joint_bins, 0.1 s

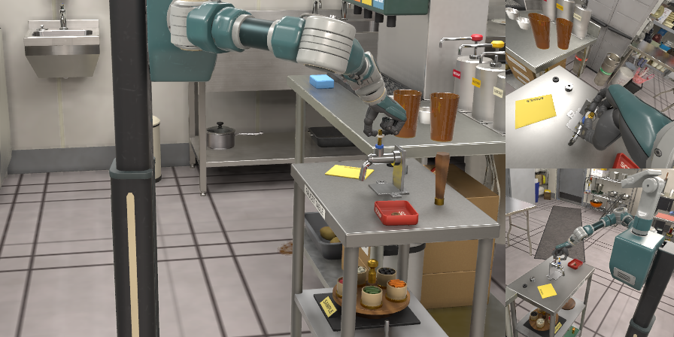R joints 89 45 -109 114 -127 40 -107, 507 -12 137, -12 28 -95, 94 35 -1, 6, tips 18 32 106, 18 61 108, 6 44 63, -10 42 57, -22 42 51. Torso joints 782. Base. Camera 115 -1923 652, 4 95 -30, 100 -4 1

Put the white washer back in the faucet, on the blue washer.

127 128 128 127 127 127 128 0 128 128 128 128 128 128 128 128 128 128 128 128 128 128 128 128 128 128 128
